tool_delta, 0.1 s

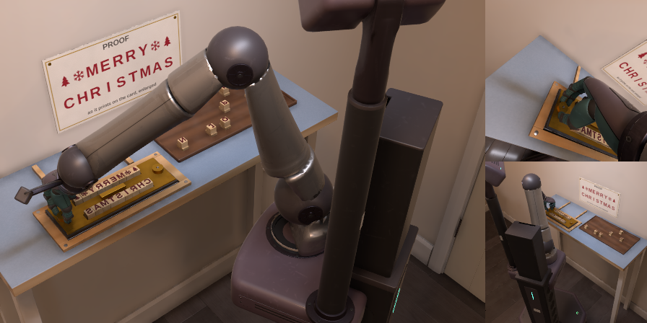R -355 980 941, -1 100 0, -60 -1 80, 19, tips 14 29 124, 24 63 125, 6 62 125, -9 40 66, -21 40 60. Base. Camera 1013, 1 66 75, 100 -2 0

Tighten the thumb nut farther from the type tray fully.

R500499501500500521482t506537483i497483493m499486492r499500497l501500497 B500500500
